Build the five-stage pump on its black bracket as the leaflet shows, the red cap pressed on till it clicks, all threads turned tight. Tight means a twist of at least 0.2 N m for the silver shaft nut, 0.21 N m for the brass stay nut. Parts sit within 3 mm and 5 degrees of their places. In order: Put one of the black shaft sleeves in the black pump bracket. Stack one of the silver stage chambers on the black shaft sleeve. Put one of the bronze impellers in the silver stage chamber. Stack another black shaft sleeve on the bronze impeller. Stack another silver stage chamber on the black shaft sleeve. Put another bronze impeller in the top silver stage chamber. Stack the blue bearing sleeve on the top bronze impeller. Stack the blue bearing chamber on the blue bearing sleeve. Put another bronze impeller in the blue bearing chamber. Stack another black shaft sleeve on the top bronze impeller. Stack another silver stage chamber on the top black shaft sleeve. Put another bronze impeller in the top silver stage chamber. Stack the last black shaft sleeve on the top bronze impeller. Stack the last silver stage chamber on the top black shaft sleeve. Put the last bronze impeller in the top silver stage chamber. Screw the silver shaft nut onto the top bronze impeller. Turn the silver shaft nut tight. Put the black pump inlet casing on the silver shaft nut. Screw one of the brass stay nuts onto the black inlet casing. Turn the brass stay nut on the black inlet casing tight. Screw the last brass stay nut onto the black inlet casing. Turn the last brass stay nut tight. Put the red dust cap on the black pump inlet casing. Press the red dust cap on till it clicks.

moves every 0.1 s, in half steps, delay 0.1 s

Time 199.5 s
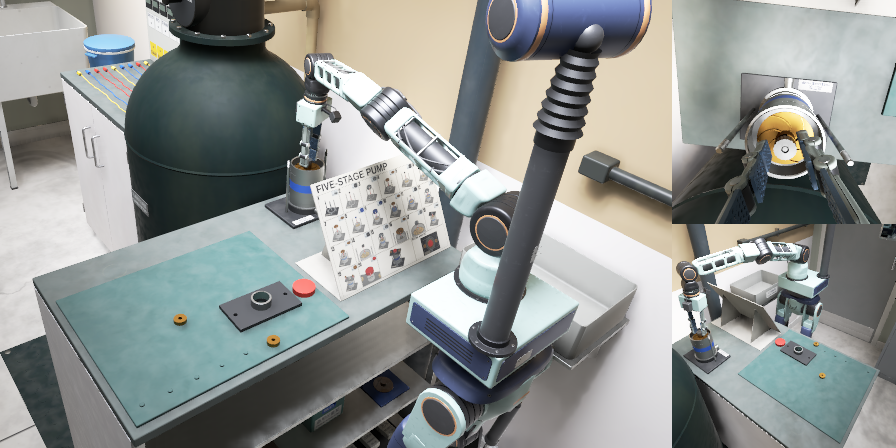C533 R495696638495600507471506404034e538625554

R502500502505392492500
R498498500505392492500
R500502500505390492500
R500500500505390492500
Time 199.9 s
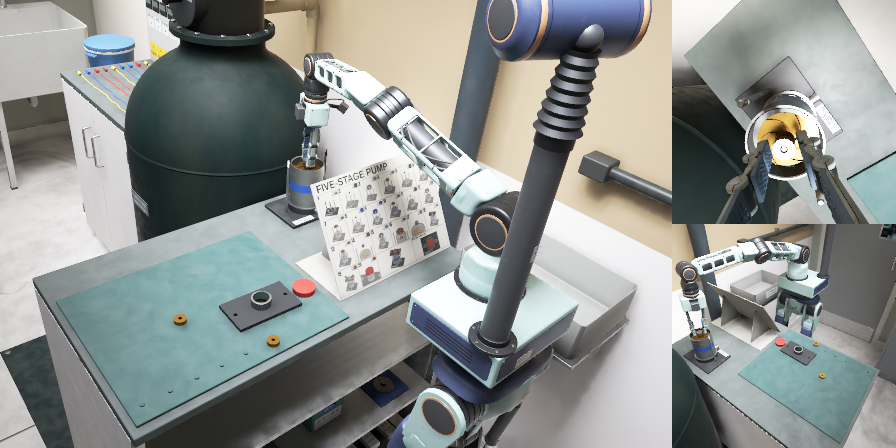C533 R495696638495600507551509415034e539624555

R502500498505390492500
R500500500505392492500e500498498
R500500500505390492500
R498500500505390492500
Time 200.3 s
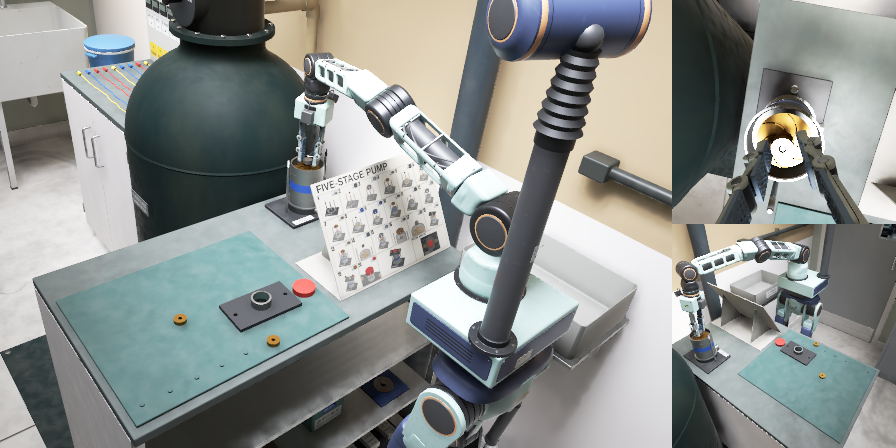C533 R495696638496600508598506481034e540623555

R500500500505390492500
R500500500505392492500
R500500500505392492500
R500500500504392494500
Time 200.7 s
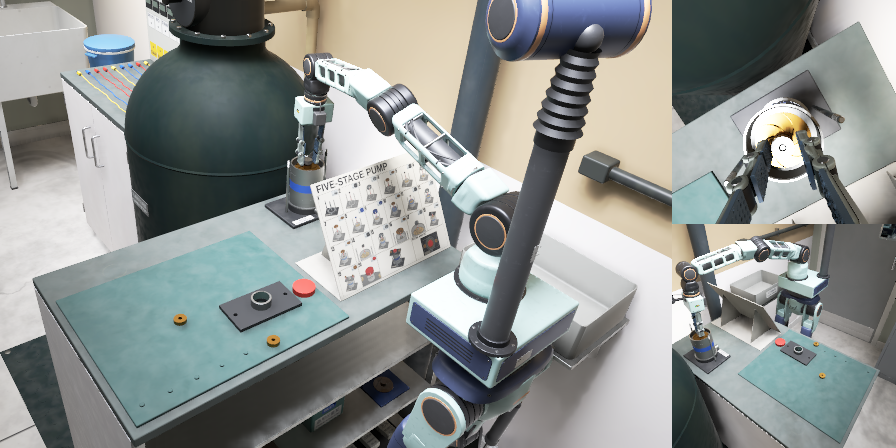C533 R495696638496600508580499560034e541623556

R500500500505390492500
R500500498505392492500
R500500498505392492500
R502500500505390492500
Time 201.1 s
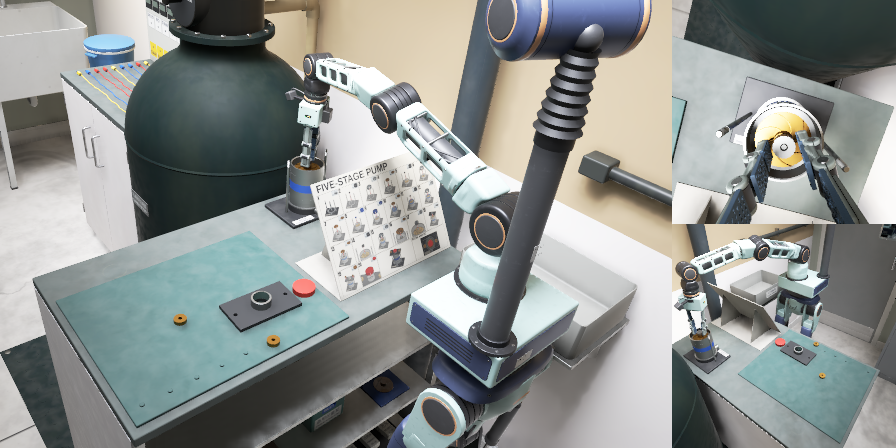C533 R495696638495600507510493599034e543621557

R500500502505390492500
R500500500505390492500e500504500
R500500500505392492500
R498498500505390492500
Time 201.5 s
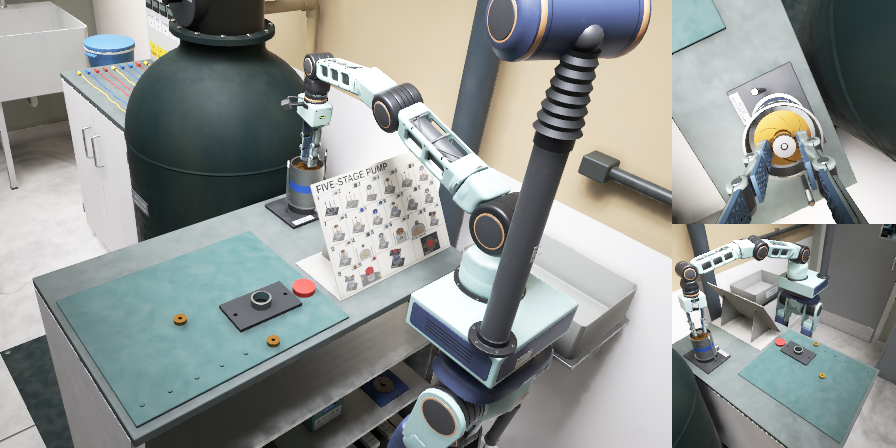C533 R495696638495600507433492573034e544622557

R500500500505390492500
R502502500505390492500
R500500500504396494500
R498500500504438496500
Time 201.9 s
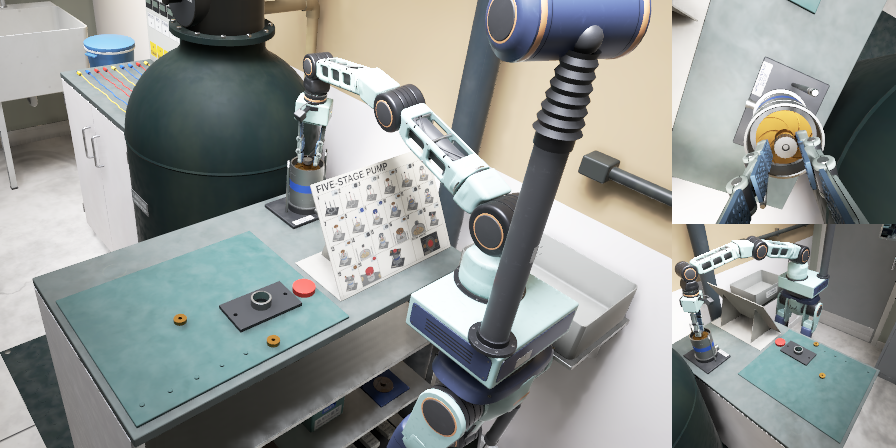C533 R495696638495600507400495501034e545622558

R500500500502478498500
hold
R500500500500500500488
R500500500
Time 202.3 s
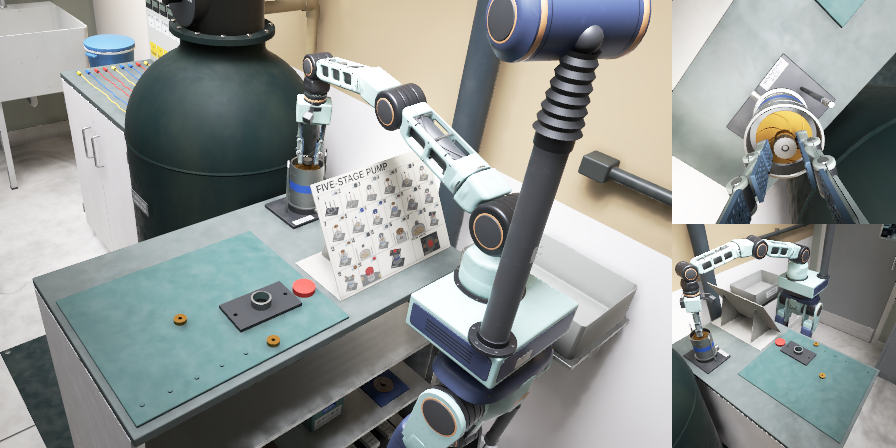C533 R495696638496600508400496491034e545622558

hold
hold
hold
hold
R502500500498548504494
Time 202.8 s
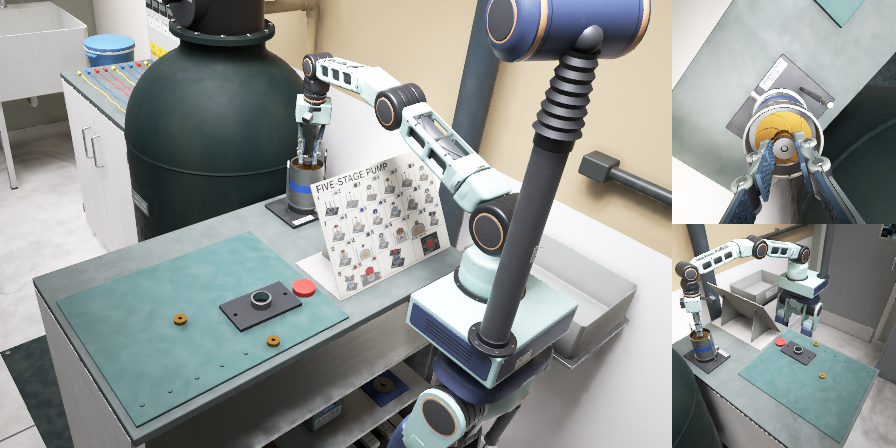C533 R495696638495600508400496491026e545622558

R502500500495594508500
R502500500495610508500
R502500500495608508500
R502500500495610508500
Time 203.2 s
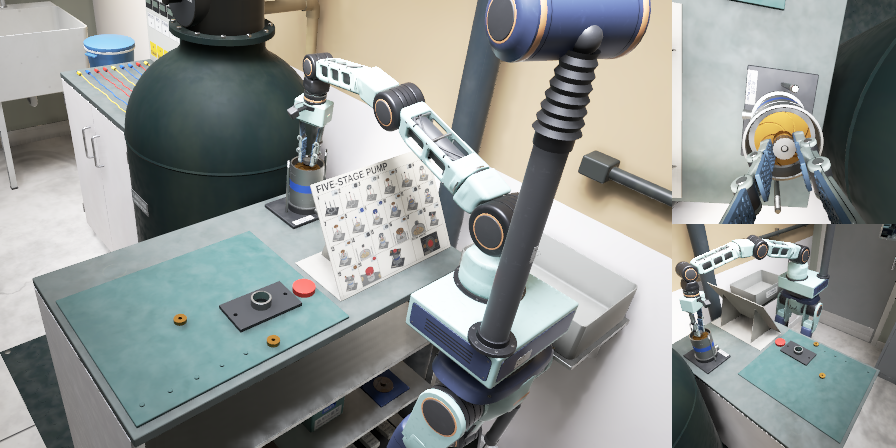C533 R495697638495600508421492561026e544621557

R504500500495612508500
R504500500495612508500
R504500500493612507500
R504500500493610507500
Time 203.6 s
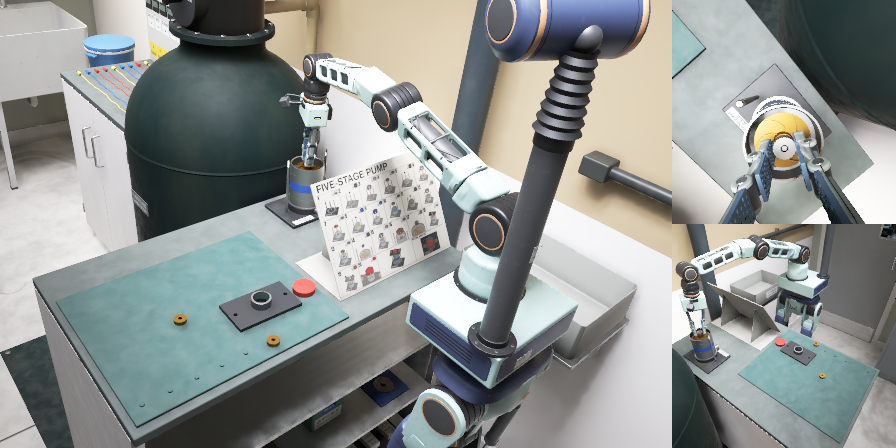C533 R495697638495600507494492600026e543622557

R504498500496610506500
R502498500496610506500
R500498500495608508500
R500498502495608508500
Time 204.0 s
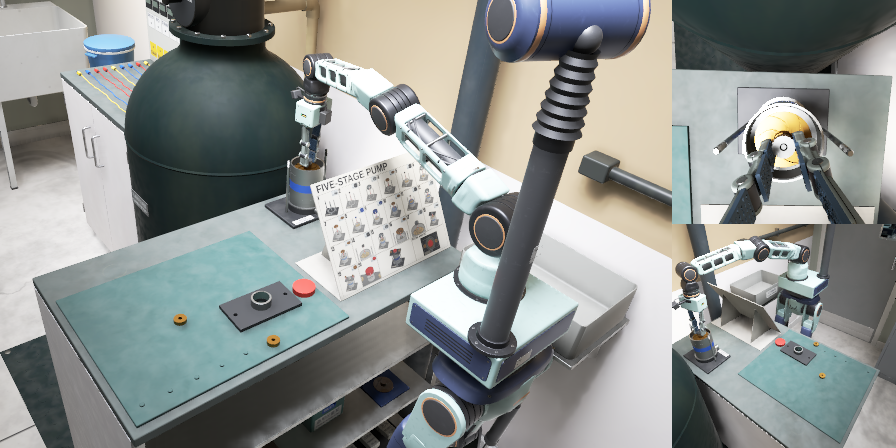C533 R495697638495600507570498571026e542623556

R500498502495610508500
R502496502495610508500e491500489
R502496502497610508500
R502496502497608508500
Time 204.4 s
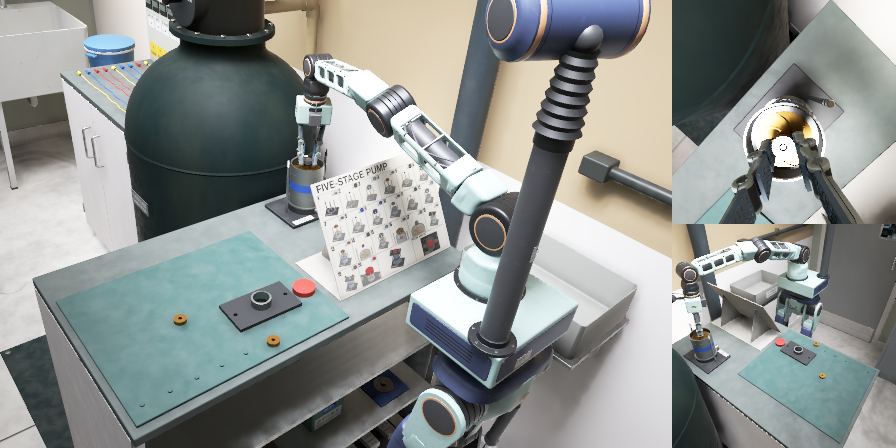C533 R495697637496600507600504496026e540624555

R502496502495610508500
R504496504495608510500
R504496502497608508500
R506496503497612508500
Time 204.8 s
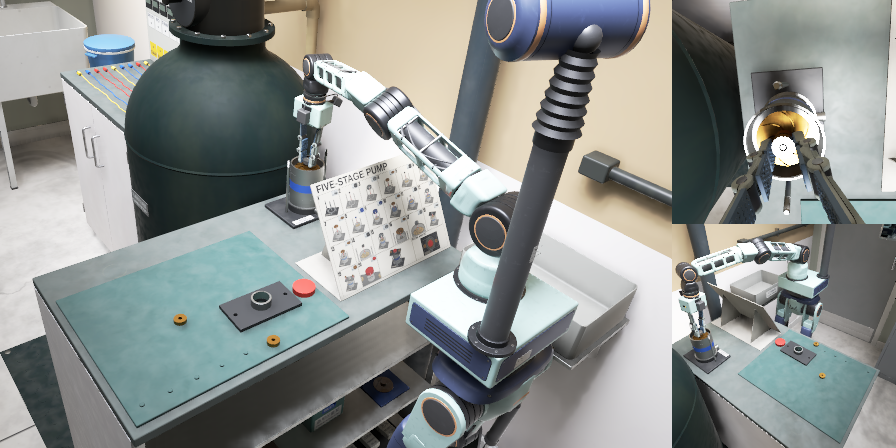C533 R495697638495600507564509424026e539624555

R506496503495612508500
R506496503495610508500
R506496501496610506500
R506498501496610506500
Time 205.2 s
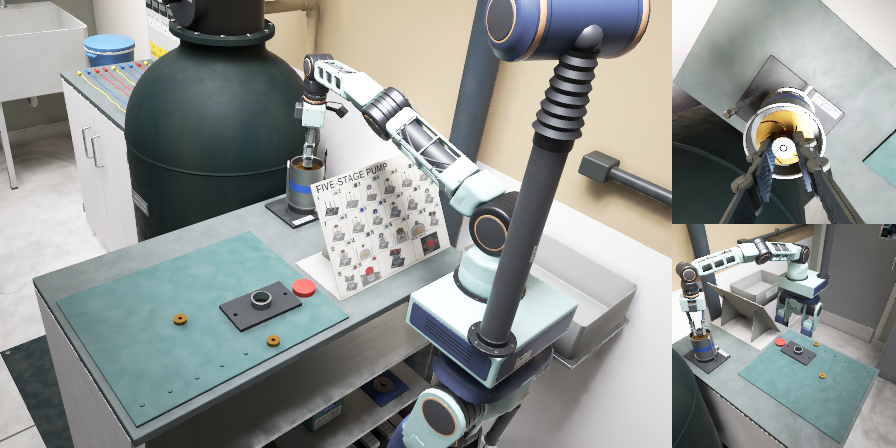C533 R495697638495600507486506401026e538625554

R504498500496604506500
R504498500498562504500
R504498500498524502510
R504498500500504500508
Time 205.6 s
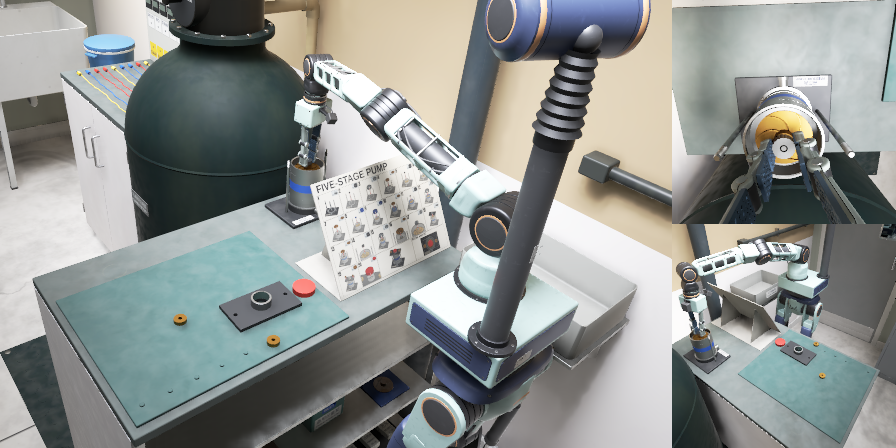C533 R495697638495600507440503420029e538625554

hold
R498500498
R500500498500492500500
R500500500500454496500
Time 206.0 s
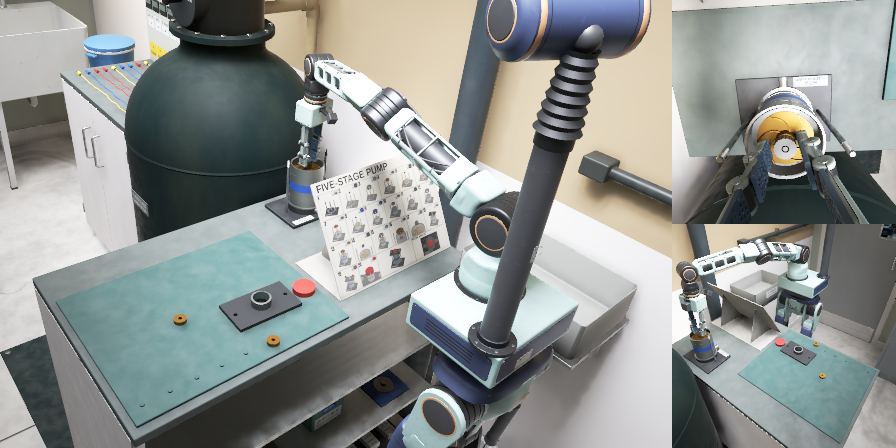C533 R495697638495600508442503419034e538625553

R500498500503412494500
R500500500505394492500
R498500498507390493500e494494496
R498500500505392492500
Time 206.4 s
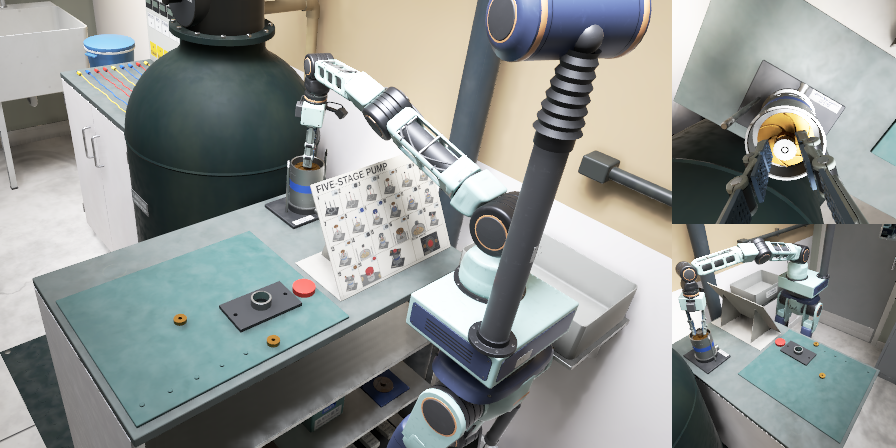C533 R495697638495600508512508401034e538625554

R500500500505390492500
R502500500505390492500
R500498498505390492500
R500502500505392492500
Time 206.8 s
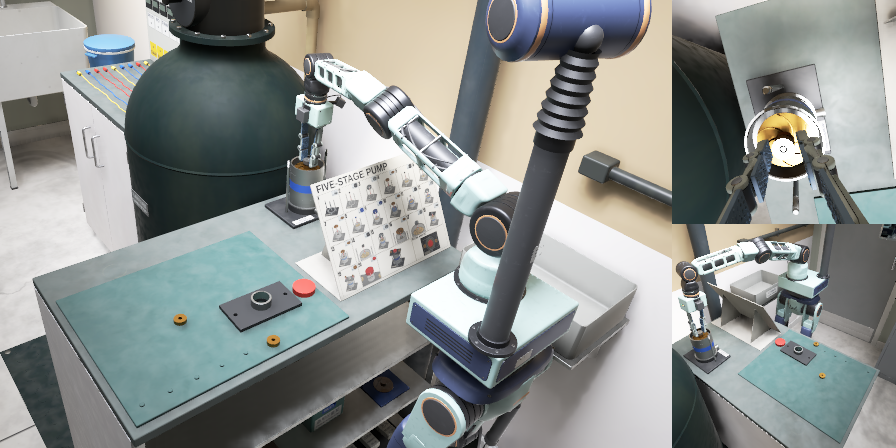C533 R495696638496600508582508444034e539624555

R500502502505394492500
R500500500505390492500
R500498500505390492500
R500500500505392492500
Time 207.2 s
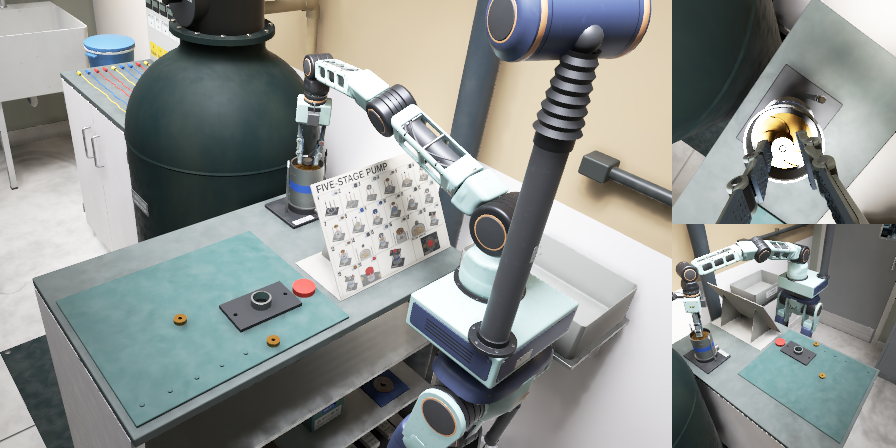C533 R495697638496600508597503523034e541623555

R500500500505392492500
R500500500505392492500
R500500500505390492500e502502502
R500500500505390492500
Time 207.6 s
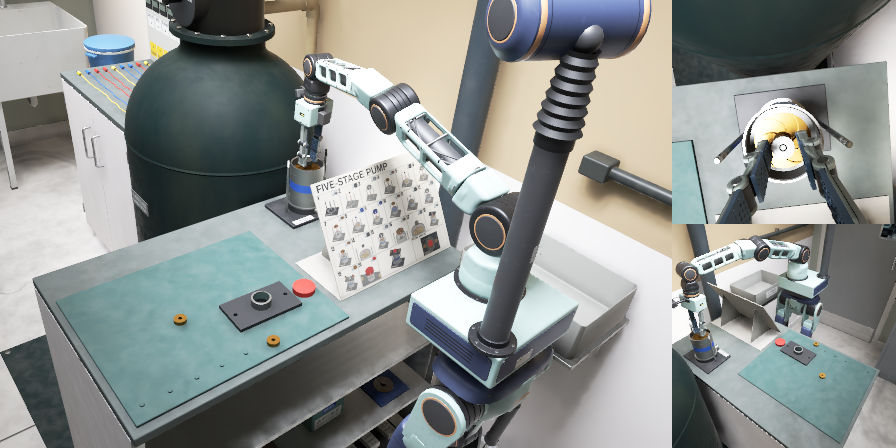C533 R495697638495600508549496587034e542623556

R500500498505390492500
R502500500505392492500
R502500500505392492500
R500500500505392492500
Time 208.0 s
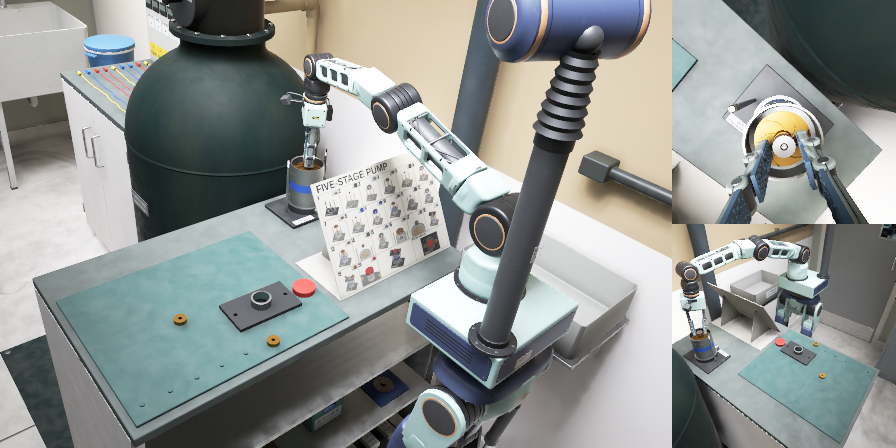C533 R495697638495600507468491594034e543622557

R498500500505390492500
R500500500505390492500
R500500500505390492500
R500498500505392492500
